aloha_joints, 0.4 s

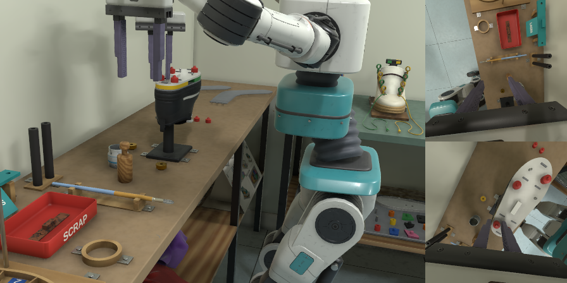R joints 128 -12 -121 64 -39 78 127, 454 90 237, 0 0 -100, -92 -39 0, 29. L joints 120 69 -93 105 108 -111 -52, 392 362 291, 0 0 -100, 100 -1 0, 70. Torso joints 346. Base. Camera -19 1282 485, 24 -91 -32, -96 -27 4
[2.102, 1.197, -1.628, 1.824, 1.882, -1.938, -0.902, 0.55, 2.226, -0.212, -2.119, 1.124, -0.675, 1.357, 2.210, 0.23, 0.346, 0.000, 0.000, 0.000]

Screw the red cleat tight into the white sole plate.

[2.102, 1.197, -1.628, 1.825, 1.882, -1.938, -0.902, 0.55, 2.126, -0.160, -1.956, 1.128, -0.869, 1.436, 1.328, 0.23, 0.346, 0.000, 0.000, 0.000]
